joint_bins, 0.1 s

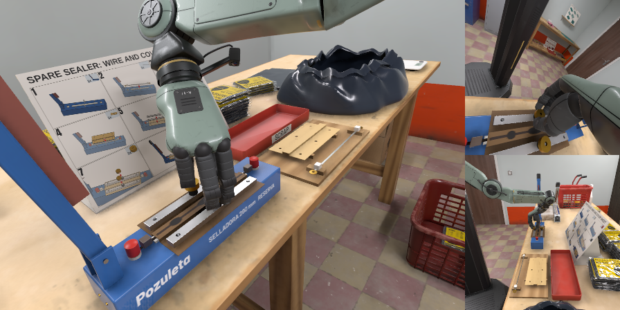R joints -80 43 41 29 -108 -127, 91 552 99, 0 0 -100, -86 -51 0, 16, tips 20 37 149, 31 72 151, 8 73 150, -13 52 68. Torso joints 758. Base. Camera -239 406 352, 83 28 -48, 27 -96 -9

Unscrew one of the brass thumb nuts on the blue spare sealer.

132 117 148 136 133 153 38 128 128 128 128 128 128 128 128 128 128 128 128 128 128 128 128
